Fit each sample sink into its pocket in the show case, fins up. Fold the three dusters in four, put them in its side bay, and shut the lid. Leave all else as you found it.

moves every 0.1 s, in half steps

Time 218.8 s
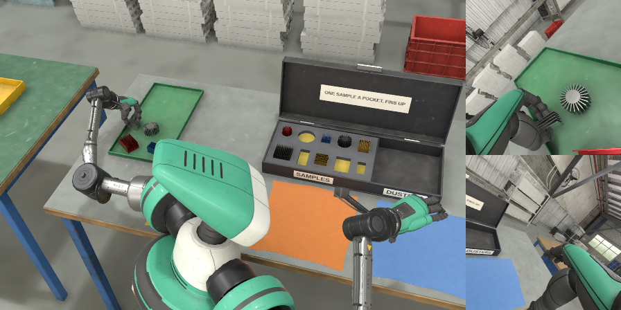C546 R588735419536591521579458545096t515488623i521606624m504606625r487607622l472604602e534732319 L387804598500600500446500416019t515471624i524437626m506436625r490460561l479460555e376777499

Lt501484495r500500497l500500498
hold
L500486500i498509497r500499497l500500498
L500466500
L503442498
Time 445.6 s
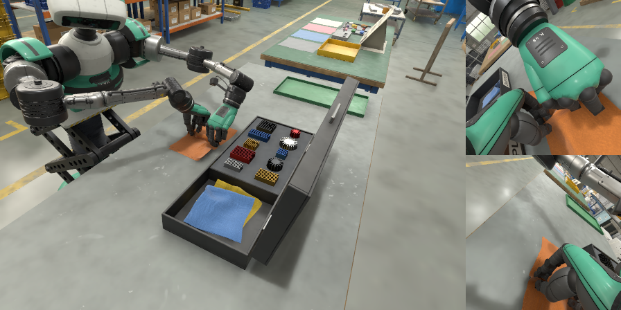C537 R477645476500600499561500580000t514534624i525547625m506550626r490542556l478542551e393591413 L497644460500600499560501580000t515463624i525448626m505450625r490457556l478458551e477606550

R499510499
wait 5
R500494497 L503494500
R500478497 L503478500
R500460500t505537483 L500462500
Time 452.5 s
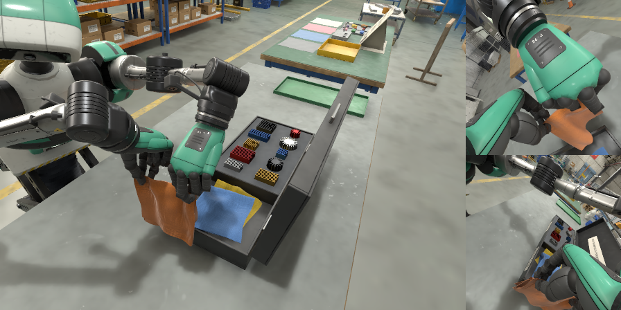C537 R464600361500600501544499590000t514534625i525547625m506550626r490543556l478542551e379579342 L486599349500600500544500590000t514463624i524450626m506451625r490457556l478458551e462578438

B522486492
B518489494
B513491496
B508494497
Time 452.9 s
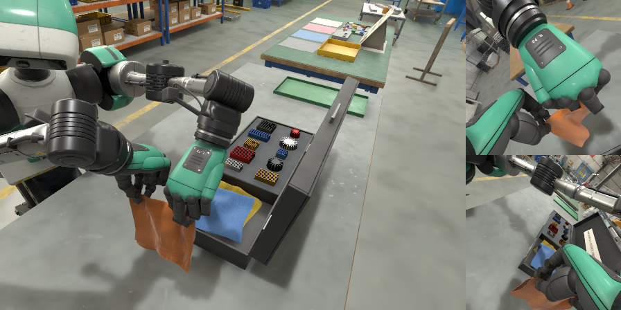C537 R465600349500600501546499589000t514534625i525547625m506550626r490543556l478542551e379579333 L487599337500600500546500589000t514463624i524450626m506451625r490457556l478458551e464578426

hold
hold
hold
hold
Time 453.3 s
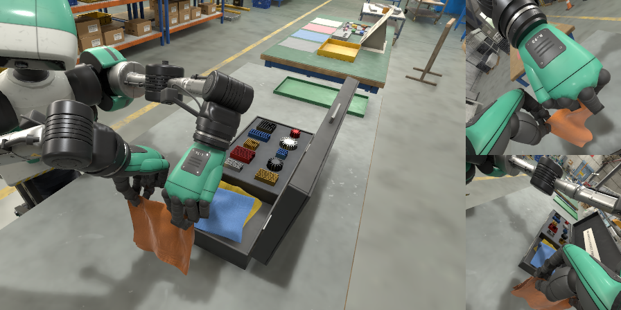C537 R465600349500600501546499589000t514534625i525547625m506550626r490543556l478542551e379579332 L487599337501600500546500589000t514463624i524450626m506451625r490457556l478458551e464578425

hold
hold
hold
hold
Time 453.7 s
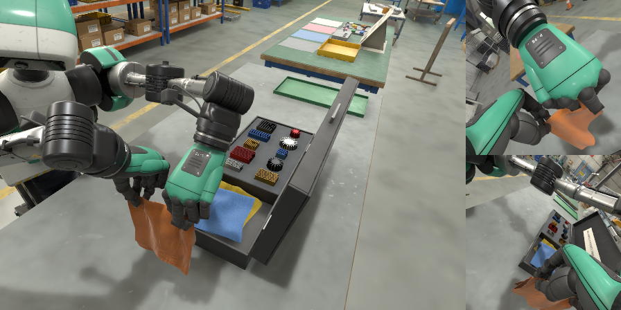C537 R465600348500600501546499589000t514534625i525547625m506550626r490543556l478542551e379579332 L487599336500600500546500589000t514463624i524450626m506451625r490457556l478458551e464578425

hold
hold
hold
hold
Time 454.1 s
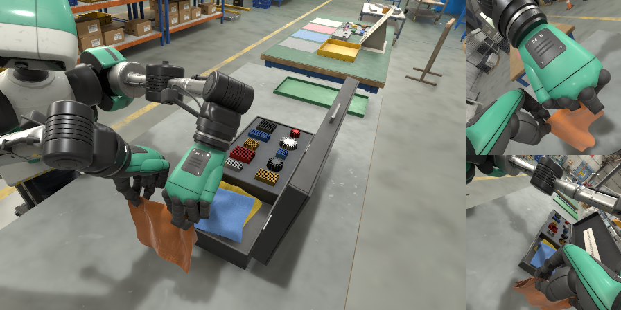C537 R465600348500600501546499589000t514534625i525547625m506550626r490543556l478542551e379579332 L487599336500600500546500589000t514463624i524450626m506451625r490457556l478458551e464578425

hold
hold
hold
hold
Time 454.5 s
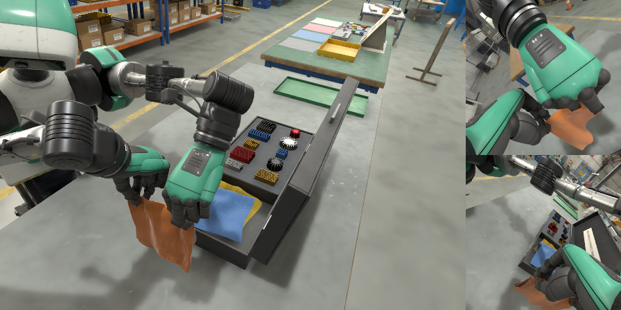C537 R465600348500600501546499589000t514534625i525547625m506550626r490543556l478542551e379579332 L487599336500600500546500589000t514463624i524450626m506451625r490457556l478458551e464578425

hold
hold
hold
R501510499 L501510499
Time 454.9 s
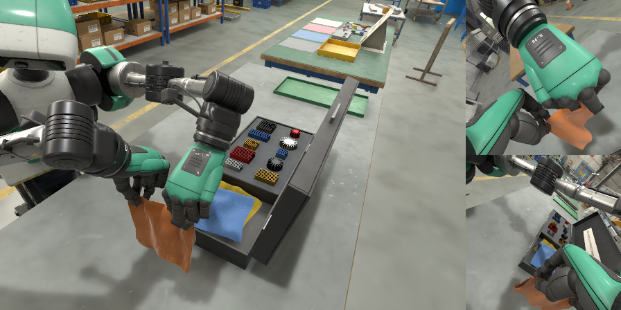C537 R465600348500600501546499589000t514534625i525547625m506550626r490543556l478542551e379579332 L487599336500600500546500589000t514463624i524450626m506451625r490457556l478458551e464578425

R503524497 L503524497
R504538496 L504538496
R506546495 L506548495
R507548496 L507548496
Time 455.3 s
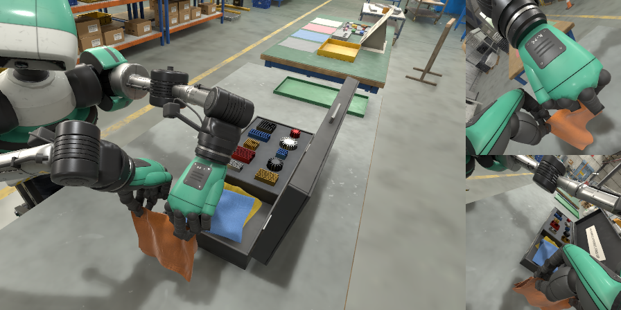C537 R466608348500600501546499589000t514534625i525547625m506550626r490543556l478542551e379582331 L488607335500600500546500589000t514463624i524450626m506451625r490457556l478458551e467583426

R510546499 L510546502
R512540508 L515540510
R519532518e514506506 L519534518
R524526529 L525524526
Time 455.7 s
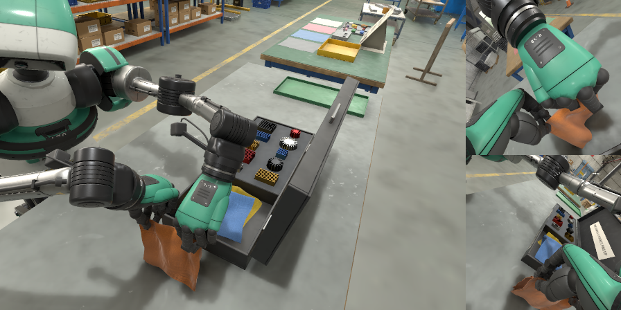C537 R469617349500600501546499589000t514534625i525547625m506550626r490543556l478542551e381586331 L491616337501600500546500589000t514463624i524450626m506451625r490457556l478458551e471588430

R528520536 L528520536
R528518539 L530516541
R531514542 L531516539
R531512542 L533514541e521506535
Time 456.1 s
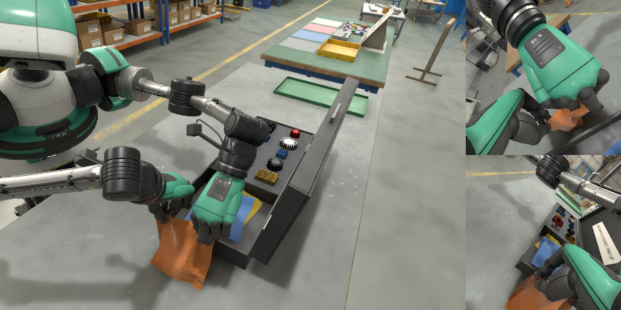C537 R476621357500600501546499589000t514534625i525547625m506550626r490543556l478542551e386588334 L497620345501600500546500589000t514463624i524450626m506451625r490457556l478458551e477592437

R530512541500500500500 L531512542
R528510542 L530508543
R530508543 L530508543
R531504545e529494531 L531504545
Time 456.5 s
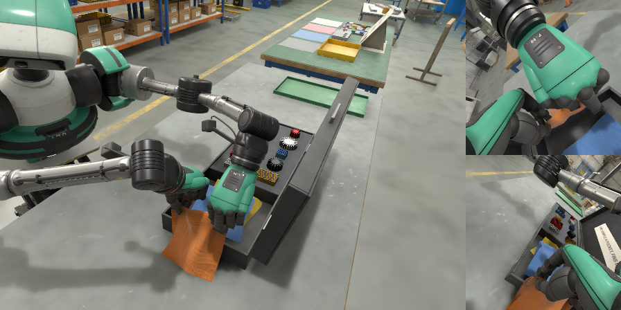C537 R482623366499600501546500589000t514534625i525547625m506550626r490543556l478542551e393588340 L504622354501600500546500589000t514463624i524450626m506451625r490457556l478458551e481594445

R530504546 L528502545
R527504546 L527504546
R525506545 L527506546
R525508545 L525508545500500503500
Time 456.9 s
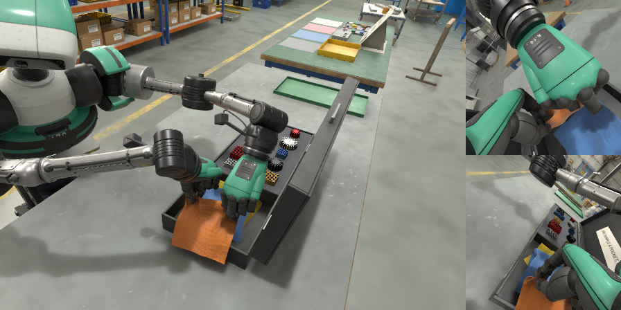C537 R489624376499600501546500589000t514534625i525547625m506550626r490543556l478542551e399588347 L510623364501600500546500589000t514463624i524450626m506451625r490457556l478458551e484596453

R524510546 L524510546
R522512547 L524512546
R522512547 L524512546e509502539
R524514546e521500538 L521514546
